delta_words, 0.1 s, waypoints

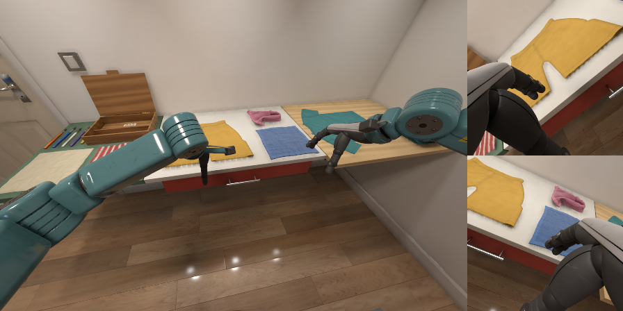R 255 311 344, -33 94 -6, -5 4 100, 96, tips 15 -12 123, 21 106 124, 4 106 125. L -97 364 350, 0 100 0, 21 0 -98, 96, tips 15 12 123, 21 -106 124, 4 -106 125. Base. Head -12 42. Camera 635, 0 67 74, 100 0 0

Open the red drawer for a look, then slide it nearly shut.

R left 31 down 4 away 3 tipnear 5 cw 8 tipleft 15 L right 0 B501500500
